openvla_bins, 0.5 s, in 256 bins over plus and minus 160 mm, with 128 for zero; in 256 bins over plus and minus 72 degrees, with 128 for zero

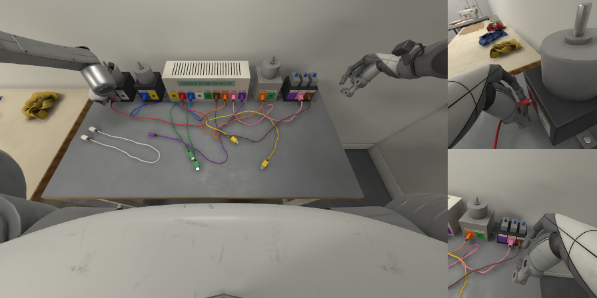R 391 -204 495, -33 36 87, 26 -85 45, 13, tips 16 30 122, 18 71 123, 7 47 80, -11 44 71. L -540 -241 735, 2 10 99, 100 3 -2, 0, tips 18 -40 121, 22 -63 123, 7 -48 68, -11 -47 60. Base. Head 0 62. Camera 1390, 0 -47 -88

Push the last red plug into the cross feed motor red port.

129 128 128 128 128 128 31 128 128 128 128 128 128 128 128 128 128 128 128 128 119 132 128 128 128 0 129 127 128 128 129 127 128 127 127 128 128 128 128 128 128 128 128
